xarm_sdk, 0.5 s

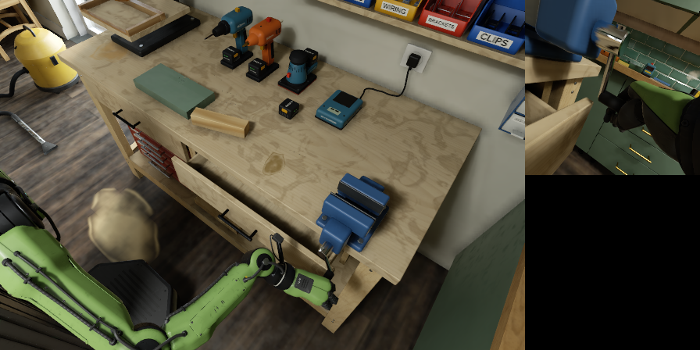R 455 -673 812, 27 -35 -90, 18 -90 40, 0, tips 15 56 119, 25 48 123, 4 50 124, -13 47 122. Camera 162 -702 1651, 47 38 -80, 63 -78 -1
arm.set_servo_cartesian([454.9, -673.3, 812.1, 155.7, -10.6, 15.8])
arm.set_gripper_position(0)
arm.move_thumb(15.0, 56.1, 119.5)
arm.move_index(24.8, 48.2, 123.0)
arm.move_middle(3.6, 50.0, 123.6)
arm.move_ring(-12.5, 47.0, 121.9)

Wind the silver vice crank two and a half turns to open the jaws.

arm.set_servo_cartesian([453.6, -728.0, 914.7, 144.9, -8.0, 16.9])
arm.move_thumb(8.9, 41.7, 123.4)
arm.move_index(26.8, 50.2, 124.0)
arm.move_middle(3.6, 53.1, 124.7)
arm.move_ring(-12.5, 46.2, 121.9)
